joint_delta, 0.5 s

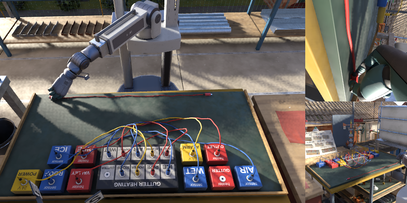R joints 42 86 32 -14 -27 -50, 533 -496 29, -4 -80 -60, 100 -4 -2, 0, tips 15 42 120, 15 64 122, 7 36 84, -8 30 74, -17 31 66. Torso joints 575. Base. Camera 1288 -37 849, -64 4 -77, 6 100 0

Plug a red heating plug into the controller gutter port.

R500511500505483492501t502519491i503478493m500498494r500498493l502500492 B500500500
